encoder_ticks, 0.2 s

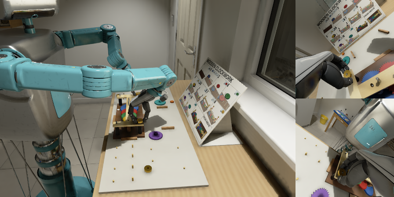R joints 93 14 -100 53 122 -103 -129, 488 -133 94, 0 0 -100, -98 20 0, 20, tips 14 29 124, 24 64 125, 6 64 125. L joints 101 36 -109 119 47 -78 101, 487 137 93, 0 1 -100, -99 -15 0, 22, tips 16 -27 124, 24 -64 125, 7 -64 126. Torso joints 321. Base. Camera 480 -863 564, 5 89 -45, 100 -6 -1
3110,2210,911,2647,3438,871,579,20,14,29,124,24,64,125,6,64,125,3195,2458,804,3401,2582,1160,3197,22,16,-27,124,24,-64,125,7,-64,126,321,0,0,2048

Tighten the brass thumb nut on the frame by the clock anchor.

3104,2306,929,2745,3492,1014,815,4,17,44,120,23,57,123,6,56,122,3217,2542,773,3403,2592,1388,2915,5,16,-41,121,23,-59,123,6,-57,122,322,0,0,2048
